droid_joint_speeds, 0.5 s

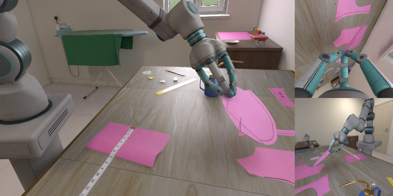R joints 73 9 33 89 -54 42 100, 26 -673 946, -42 -46 -78, -53 -57 62, 0, tips 0 -10 181, 8 6 182, -7 6 180. Camera -535 -455 1220, 89 6 -45, 4 -100 -5

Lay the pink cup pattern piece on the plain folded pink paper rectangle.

[-0.17, -0.69, 0.12, 0.65, 0.01, 0.06, 0.17, 1.00, 0.000, 0.000, 0.000, 0.000, 0.000, 0.000, 0.000, 0.000, 0.000]
